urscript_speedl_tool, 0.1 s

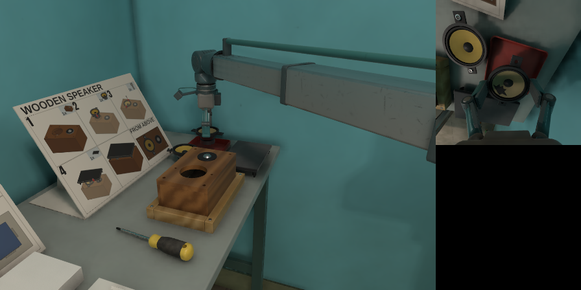R -41 386 1018, 0 100 0, 5 0 100, 78. Base. Camera 466, -1 40 92, 100 1 0

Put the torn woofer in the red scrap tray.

speedl(in_tool([0.000, 0.001, 0.081, 0.00, 0.00, 0.00]), a=5)
rq_move(75)
set_base([0.000, 0.000, 0.00])
